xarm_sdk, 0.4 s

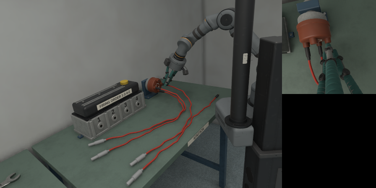R 504 388 98, 33 41 -85, 94 -21 27, 16. Base. Camera -711 444 544, 92 8 -38, 4 -99 -13
arm.set_servo_cartesian([504.4, 388.0, 97.7, 162.7, -27.1, 85.8])
arm.set_gripper_position(103)
base.move(0.0, 0.0, 0.0)

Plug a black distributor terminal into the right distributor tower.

arm.set_servo_cartesian([516.7, 402.6, 100.0, 162.0, -28.4, 86.0])
arm.set_gripper_position(1)
